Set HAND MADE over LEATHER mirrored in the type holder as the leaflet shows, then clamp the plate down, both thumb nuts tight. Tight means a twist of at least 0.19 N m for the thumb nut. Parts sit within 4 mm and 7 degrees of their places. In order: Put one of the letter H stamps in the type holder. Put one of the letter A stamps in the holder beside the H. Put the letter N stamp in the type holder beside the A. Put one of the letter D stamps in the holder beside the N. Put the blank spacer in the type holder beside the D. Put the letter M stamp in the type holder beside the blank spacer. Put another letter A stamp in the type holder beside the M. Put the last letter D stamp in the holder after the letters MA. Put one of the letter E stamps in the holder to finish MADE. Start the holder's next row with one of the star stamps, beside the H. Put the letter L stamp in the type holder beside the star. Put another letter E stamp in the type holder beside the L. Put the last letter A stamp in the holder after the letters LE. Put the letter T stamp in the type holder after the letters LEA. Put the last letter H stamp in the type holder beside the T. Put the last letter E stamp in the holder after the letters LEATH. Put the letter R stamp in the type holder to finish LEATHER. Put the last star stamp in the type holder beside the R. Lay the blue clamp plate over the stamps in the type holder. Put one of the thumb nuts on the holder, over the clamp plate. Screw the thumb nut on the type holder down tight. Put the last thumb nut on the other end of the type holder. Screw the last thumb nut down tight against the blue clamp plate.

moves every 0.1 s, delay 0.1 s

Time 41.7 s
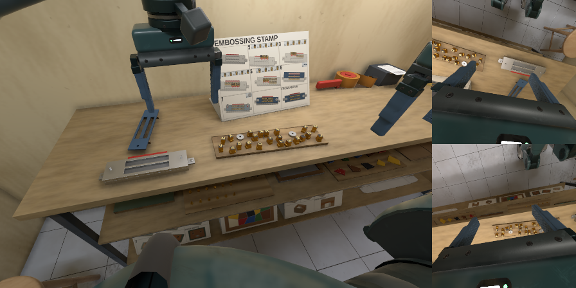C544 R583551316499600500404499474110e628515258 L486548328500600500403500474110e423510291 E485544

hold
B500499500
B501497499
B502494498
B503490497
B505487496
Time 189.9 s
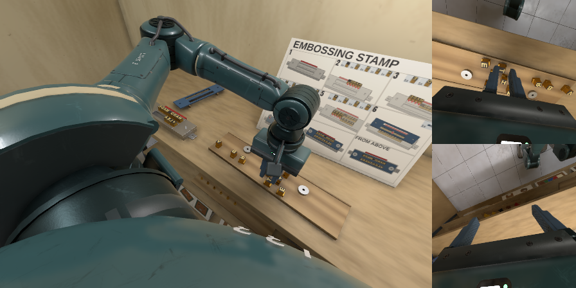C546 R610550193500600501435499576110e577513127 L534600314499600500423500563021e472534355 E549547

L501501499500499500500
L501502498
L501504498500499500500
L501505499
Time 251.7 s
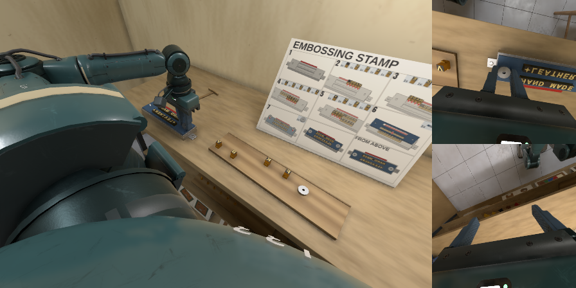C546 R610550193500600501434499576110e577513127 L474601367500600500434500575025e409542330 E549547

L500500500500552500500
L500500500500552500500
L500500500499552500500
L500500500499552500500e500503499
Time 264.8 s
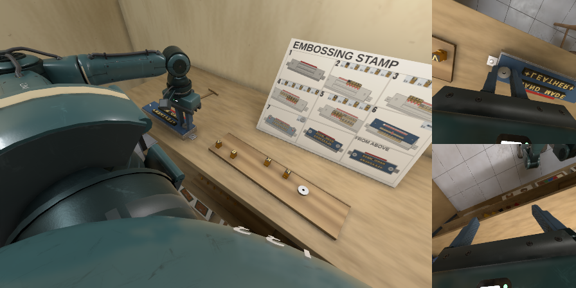C546 R610550193500600501434499576110e578514127 L474602367500600500422500562025e409541330 E549547

L500500500500552500500
L500500500500552500500
L499500500499552500500
L499500500499552500500
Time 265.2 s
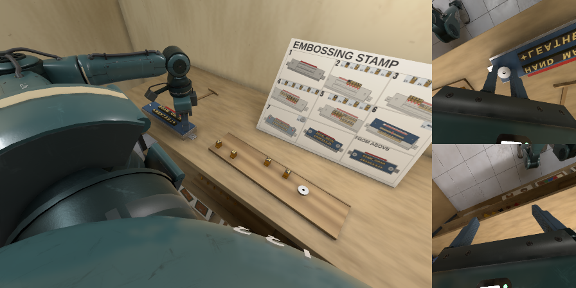C546 R610550193500600501434499576110e578514127 L474602367500600500488500599025e409541330 E549547

L499500500500552500500
L499500500500552500500e500502499
L500500500500551500500
L500500500500551500500
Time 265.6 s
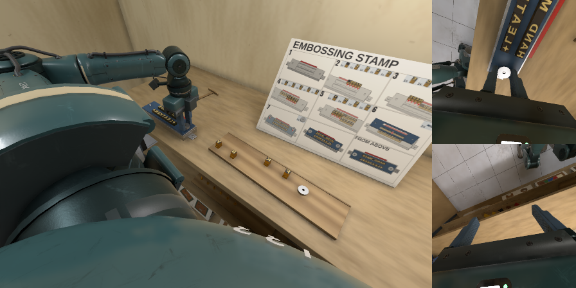C546 R610550193500600501434499576110e578514127 L474602367500600500562500579025e409541330 E549547

L500500500500552500500
L500500500500552500500
L500500500500552500500e501503499
L500500501500552500500
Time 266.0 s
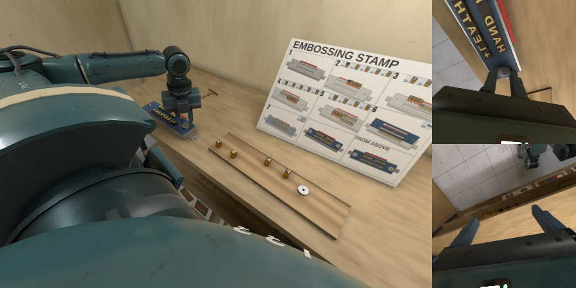C546 R610550193500600501435499576110e578514127 L474602367500600500599500513025e409540330 E549547

L500500501500548500510
L500500500500530500509
L500500500499511500500
hold
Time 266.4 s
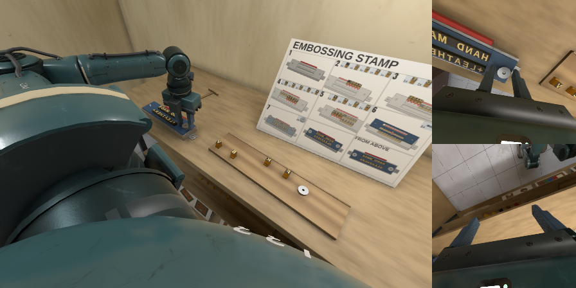C546 R610550193500600501434499576110e578514127 L474602367499600500587500451034e409541330 E549547

L500500500500500500500
hold
hold
L500500500500478500500
L500500500500456500500
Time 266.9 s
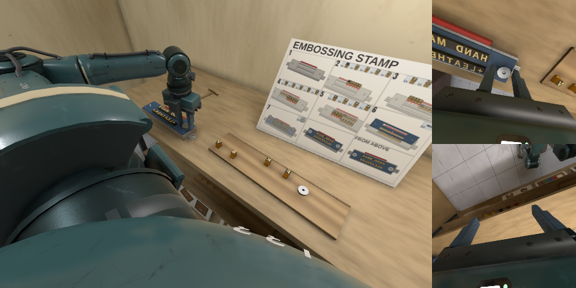C546 R610550193500600501434499576110e578514127 L474602367500600500586500449034e409541330 E549547

L500500500500449500500
L500500500500449500500e500503499
L500500500500448501500
L500500500500448501500
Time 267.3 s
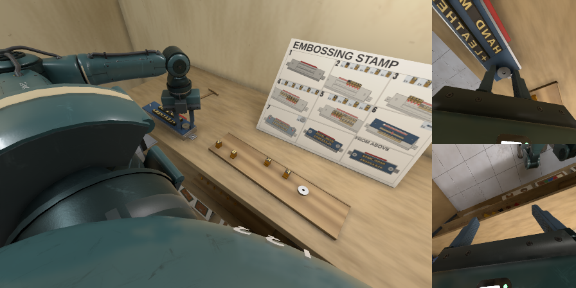C546 R610550193500600501434499576110e578514127 L474602367500600499598500517034e409541330 E549547

L500500500500448500500
L500500500501448500500
L500500500500449500500e501504499
L500500500500449500500
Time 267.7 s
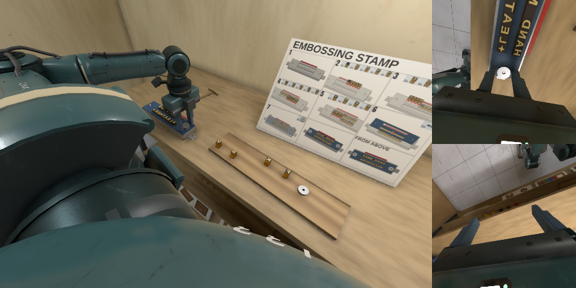C546 R610550193500600501435499576110e578514127 L474602367500600500557501582034e409541330 E549547

L500500500500448500500
L500501499500448500500
L500500500500448500500
L500500501500448501500
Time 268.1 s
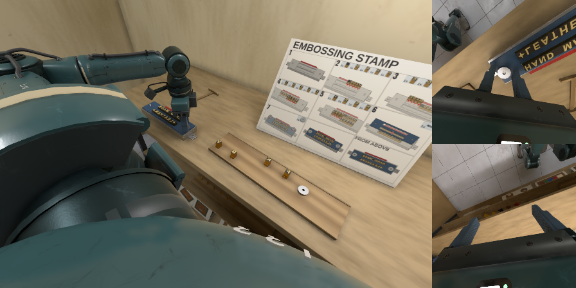C546 R610550193500600501435499576110e578514127 L474602367500600500484501599034e409542330 E549547

L500500500500449501500
L500500500500449500500e499504498
L500500500501448500500
L500500500501448500500
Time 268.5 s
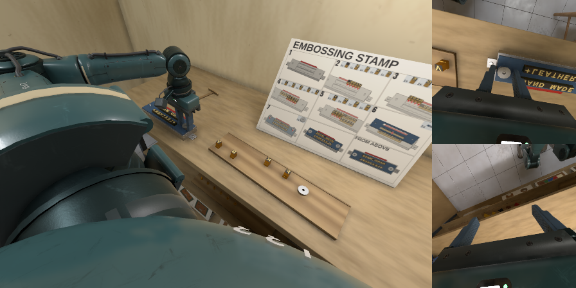C546 R610550193500600501434499576110e578514127 L474602367500600499419500559034e409542330 E549547

L500500500500448500500
L500500500500448500500
L500500500500449500500
L500500500500448500500e500503499
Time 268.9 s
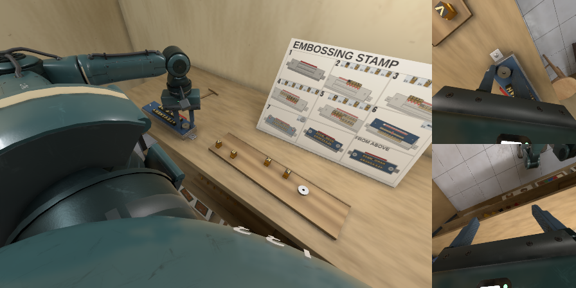C546 R610550193500600501435499576110e578514127 L474602367499600500401499485034e409541330 E549547

L500500500500448500500
L500500500501448500500
L500500500501448500500
L500500500500452500500
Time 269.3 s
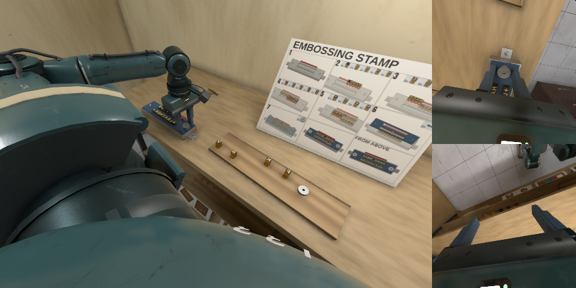C546 R610550193500600501435499576110e578514127 L474602367499600500440500420034e409542330 E549547

L500500500500470500500
hold
hold
L500500500500500500466
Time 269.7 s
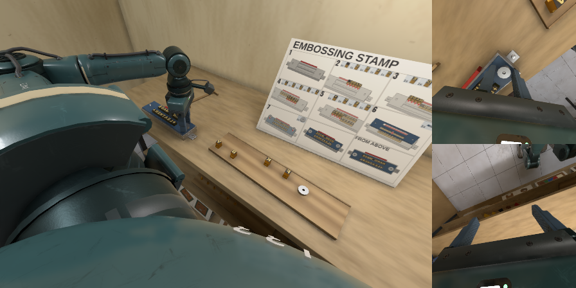C546 R610550193500600501434499576110e578514127 L474602367499600500482500402034e409541330 E549547

hold
hold
hold
hold
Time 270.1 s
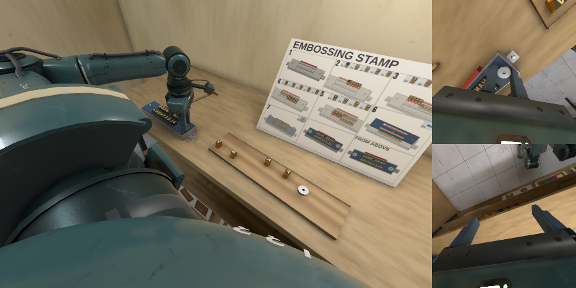C546 R610550193500600501434499576110e578514127 L474602367499600500482500402026e409541330 E549547

hold
L500500500500522500500
L500500500500543500500e500503499
L500500500500551500500
L500500500499552500500
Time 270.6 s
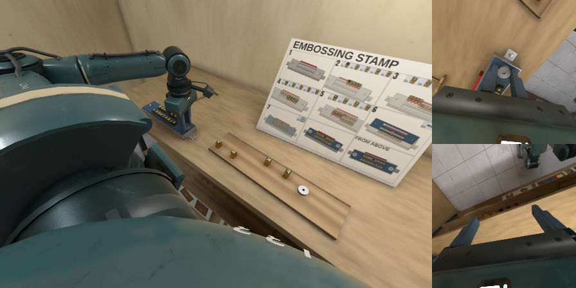C546 R610550193500600501434499576110e578514127 L474602367499600500453500412026e409542330 E549547

L500500500499552500500
L500500500499552500500
L500500500500552500500
L500500500500552500500e500502499
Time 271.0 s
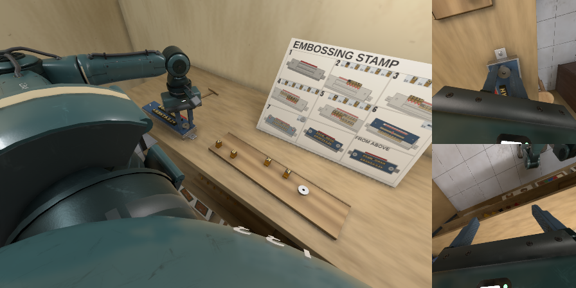C546 R610550193500600501435499576110e578514127 L474602367500600500404500471026e409541330 E549547

L500500500500552500500
L500500500499552500500
L500500500499551500500
L500500500500552500500
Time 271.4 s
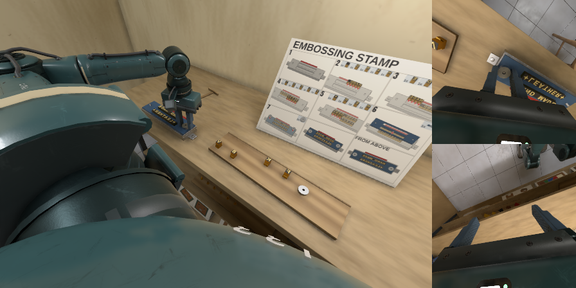C546 R610550193500600501435499576110e578514127 L474602367500600500411500546026e409541330 E549547

L500500500500552500500e499503498
L500500500500552500500
L500500500500552500500
L500500500500552500500
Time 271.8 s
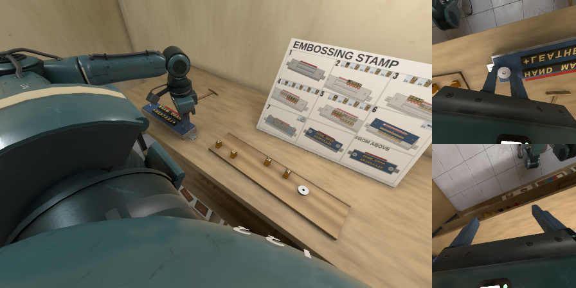C546 R610550193500600501434499576110e578514127 L474602367500600500469500595026e409542330 E549547

L500500500499552500500
L500500500499551500500
L500500500500551500500e500502499
L500500500500552500500
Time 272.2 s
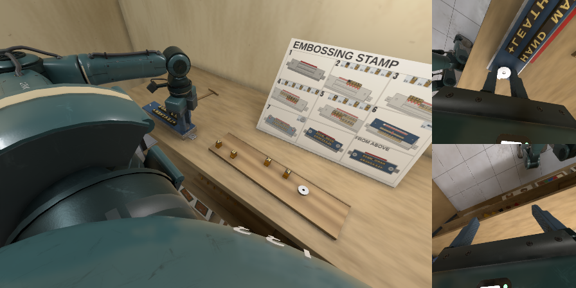C546 R610550193500600501434499576110e578514127 L474602367500600500545501589026e409541330 E549547

L500500500500552500500
L500500500499552500500
L500500500499552500500
L500500500500552500500e500501499
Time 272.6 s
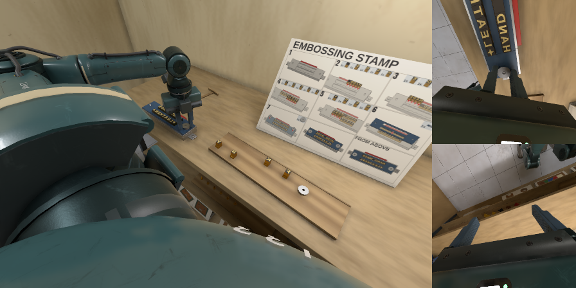C546 R610550193500600501434499576110e578514127 L474602367499600500591501541026e409541330 E549547

L500500500500552500500
L500500500500548500510
L500500500500530500508
L500500500500511500500
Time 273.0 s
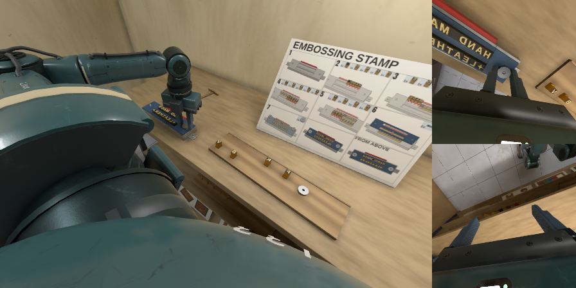C546 R610550193500600501434499576110e578514127 L474603367499600500591501458030e409541330 E549547

hold
hold
hold
L500500500500478500500
L500500500500457500500e500503499
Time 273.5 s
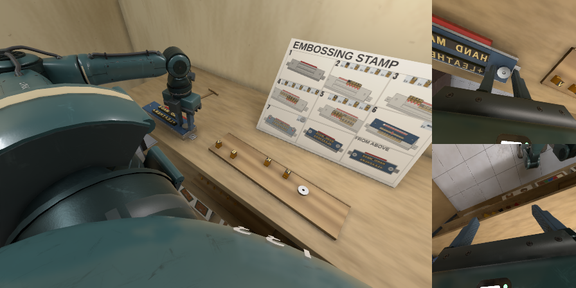C546 R610550193500600501434499576110e578514127 L474603367499600500586501450034e409541330 E549547

L500500500500449500500
L500500501500448500500
L500500500500448500500
L500500500500448500500
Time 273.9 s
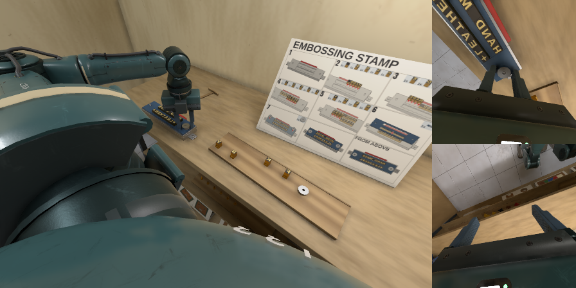C546 R610550193500600501435499576110e578514127 L474602367500600499598501518034e409541330 E549547

L500500500500448500500e500502499
L500500500500449500500
L500500500500449500500
L500500500500448501500
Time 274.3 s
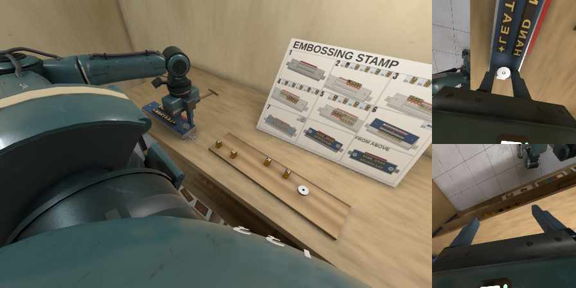C546 R610550193500600501435499576110e578514127 L474602367500600500558500581034e409541330 E549547

L500500500500448501500e501502500
L500500500500448500500
L500500500501448500500
L500500500500449500500
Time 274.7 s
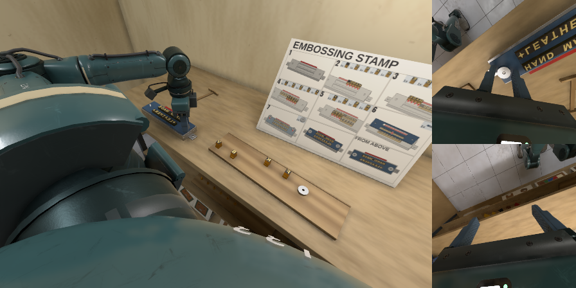C546 R610550193500600501435499576110e578514127 L474602367500600499484501599034e409542330 E549547

L500500500500449500500
L500500500500448500500e500503499
L500500500500448500500
L500500500500448500500
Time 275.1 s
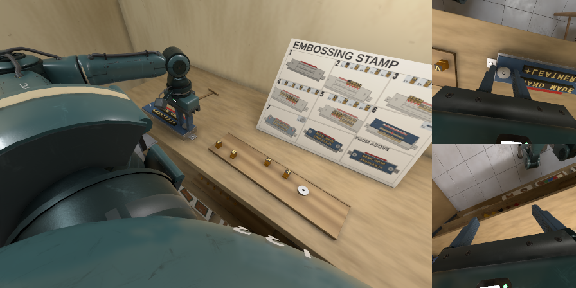C546 R610550193500600501434499576110e578514127 L474603367500600500419500559034e409542330 E549547

L500500500500448500500
L500500500501448500500
L500500500500449500500
L500500500500449500500e501502500
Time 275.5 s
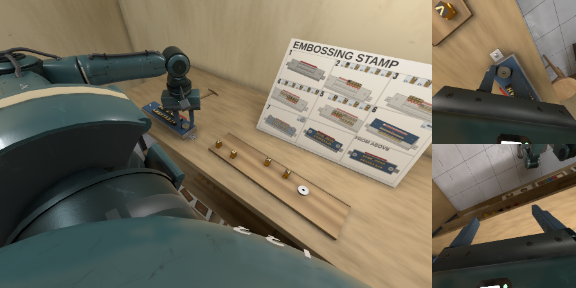C546 R610550193500600501434499576110e578514127 L474602367500600500401500485034e409541330 E549547

L500500500500448500500
L500500500500448500500
L500500500500448500500
L500500500500452500500e500503499
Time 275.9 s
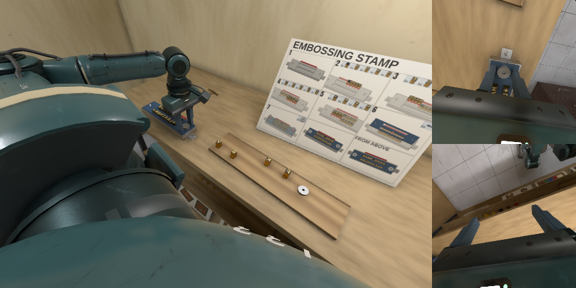C546 R610550193500600501434499576110e578514127 L474603367500600500440500420034e409541330 E549547

L500500500500470500500
hold
hold
L500500500500500500466
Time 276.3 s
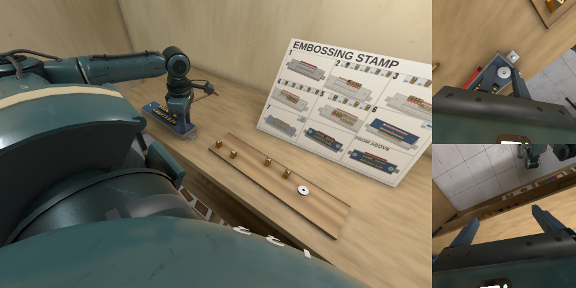C546 R610550193500600501435499576110e578514127 L474602367500600500482500402034e409542330 E549547

hold
hold
hold
hold
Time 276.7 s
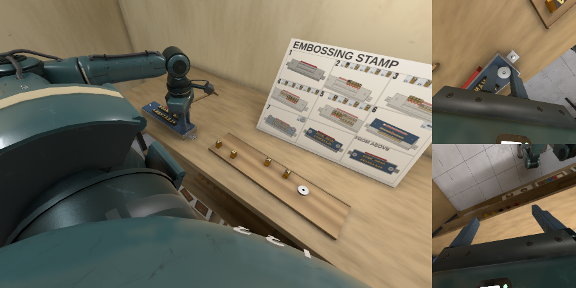C546 R610550193500600501434499576110e578514127 L474602367500600500482500402026e409542330 E549547

hold
L500500500500522500500
L500500500500545500500
L500500500500553500500
L500500500500553500500
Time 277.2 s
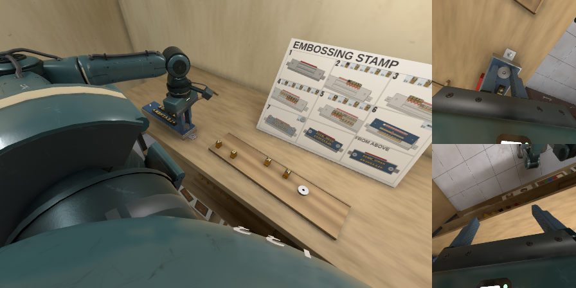C546 R610550193500600501434499576110e578514127 L474603367500600500443500418026e409542330 E549547

L500500500500553500500e501501500
L500500500500553500500
L500500500500553500500
L500500500500554500500
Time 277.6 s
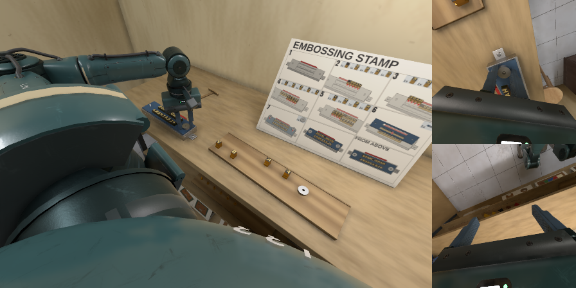C546 R610550193500600501435499576110e578514127 L474603367500600500401500483026e409542330 E549547

L500500500499554500500e501502500
L500500500499553500500
L500500500500553500500
L500500500500554500500
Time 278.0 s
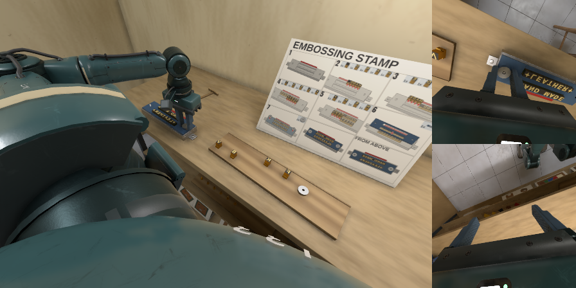C546 R610550193500600501434499576110e578514127 L474603367500600500419500559026e409542330 E549547

L500500500500554500500
L500500500499553500500e499501499
L499500500499553500500
L499500500499554500500
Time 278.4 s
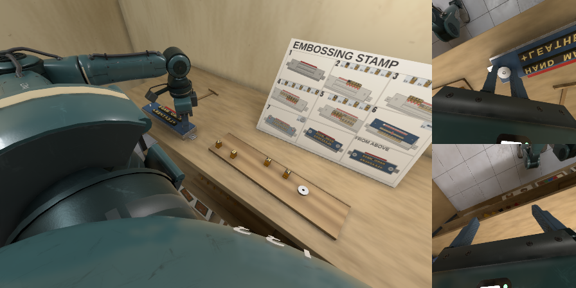C546 R610550193500600501434499576110e578514127 L474603367500600500487500599026e409541330 E549547

L499500500500554500500
L499500500500553500500e500502499
L500500500500553500500
L500500500500553500500
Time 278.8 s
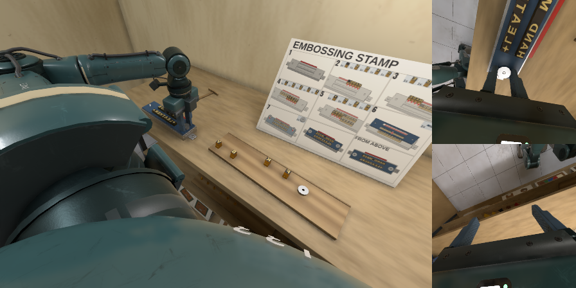C546 R610550193500600501434499576110e578514127 L474603367500600500562500578026e409541330 E549547

L500500500499551500500
L500500500499548500500
L500500500500546500500e500502499
L500500501500546500500
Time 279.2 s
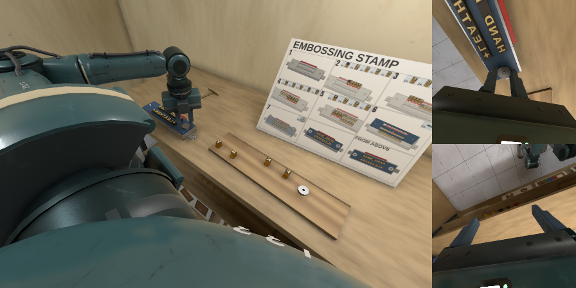C546 R610550193500600501435499576110e578514127 L474603367500600499599500515026e409541330 E549547

L500500501500547500500
L500500501500543500510
L500500500500527500508
L500500500500510500500
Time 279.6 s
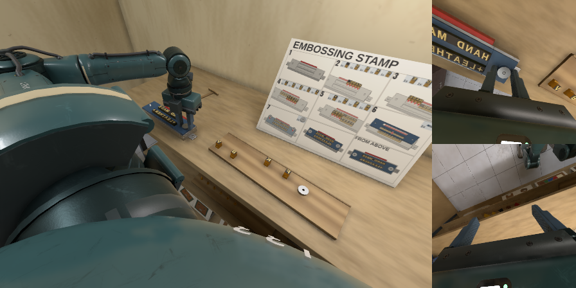C546 R610550193500600501434499576110e578514127 L474603367499600499588500453034e409541330 E549547

hold
hold
hold
L500500500500479500500
L500500500500458500500
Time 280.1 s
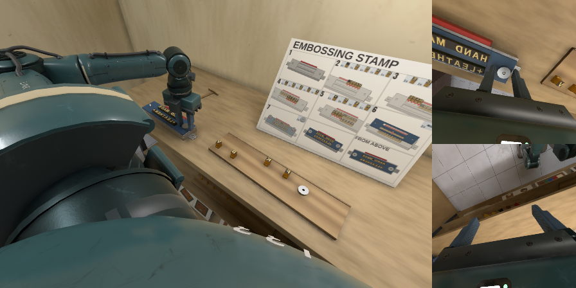C546 R610550193500600501434499576110e578514127 L474603367499600499588500453034e409541330 E549547

L500500500500451500500e499503498
L500500500501450500500
L500500500501450500500
L500500500500450500500
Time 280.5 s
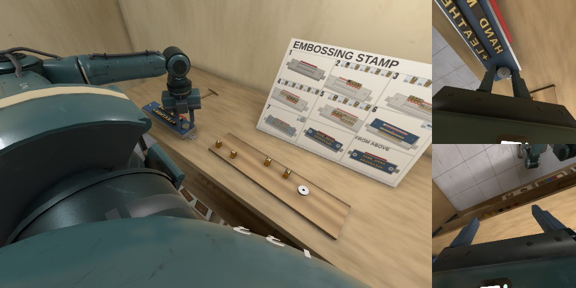C546 R610550193500600501434499576110e578514127 L474603367500600500597500524034e409541330 E549547

L500500500500450500500
L500500500500451500500e500502499
L500500500500451500500
L500500500500450500500
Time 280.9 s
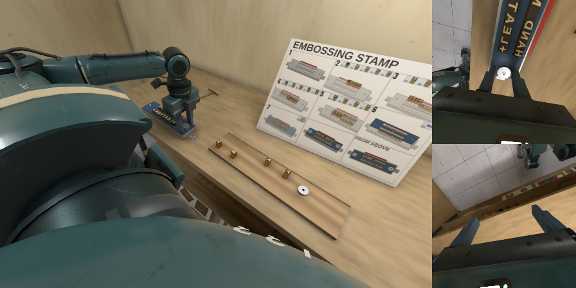C546 R610550193500600501435499576110e578514127 L474603367500600500555500583034e409541330 E549547

L500500500500450500500
L500500500500451500500
L500500500500451500500e500503499
L500500500500454500500
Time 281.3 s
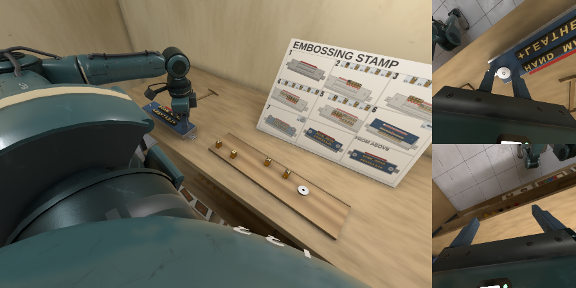C546 R610550193500600501434499576110e578514127 L474603367500600500484500599034e409541330 E549547

L500500500500471500500
L500500500500489500500
hold
L500500500500501500466
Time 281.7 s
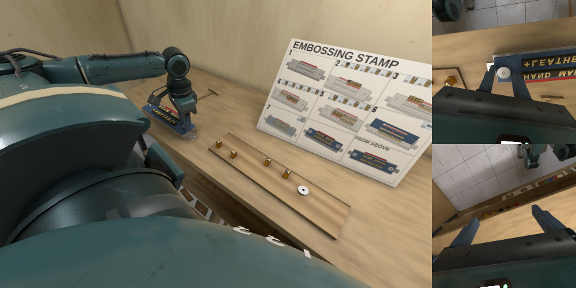C546 R610550193500600501434499576110e578514127 L474603367500600500450500586034e409542330 E549547

hold
hold
L500500500
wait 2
L500500500500513500500
